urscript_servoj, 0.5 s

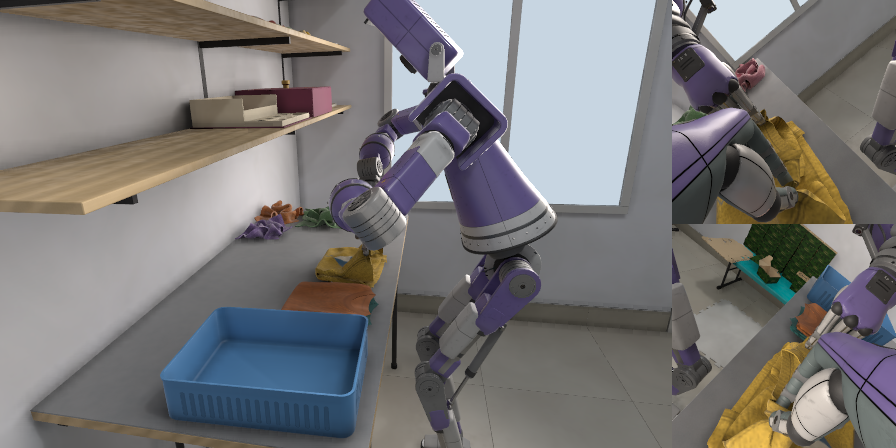R joints 98 59 -114 134 69 -35 -19, 265 -81 93, 0 0 -100, -7 100 0, 0, tips 16 39 123, 16 54 124, 6 45 63, -11 43 56. L joints 67 55 -78 133 68 -54 -26, 269 55 95, 0 0 -100, 11 99 0, 0, tips 15 -40 123, 16 -55 124, 7 -45 63, -10 -43 56. Torso joints 454. Base. Camera 112 1211 569, 20 -93 -32, -98 -20 -3
servoj([1.7057, 1.0286, -1.9840, 2.3426, 1.2083, -0.6039, -0.3371]) # right
rq_move(255) # right
set_thumb([0.016, 0.039, 0.123]) # right
set_index([0.016, 0.054, 0.124]) # right
set_middle([0.006, 0.045, 0.063]) # right
set_ring([-0.011, 0.043, 0.056]) # right
servoj([1.1683, 0.9522, -1.3558, 2.3201, 1.1873, -0.9423, -0.4476]) # left
rq_move(255) # left
set_thumb([0.015, -0.040, 0.123]) # left
set_index([0.016, -0.055, 0.124]) # left
set_middle([0.007, -0.045, 0.063]) # left
set_ring([-0.010, -0.043, 0.056]) # left
set_torso([0.454])
set_base([0.000, 0.000, 0.0000])

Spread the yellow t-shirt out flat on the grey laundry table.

servoj([1.8009, 1.0532, -1.9124, 2.3377, 1.3569, -0.6563, -0.3288]) # right
set_thumb([0.017, 0.053, 0.118]) # right
set_index([0.019, 0.043, 0.120]) # right
set_middle([0.006, 0.045, 0.062]) # right
servoj([1.2486, 0.9499, -1.2729, 2.3261, 1.2567, -0.9992, -0.3370]) # left
set_thumb([0.017, -0.052, 0.118]) # left
set_index([0.018, -0.044, 0.119]) # left
set_base([0.000, 0.000, -0.0001])
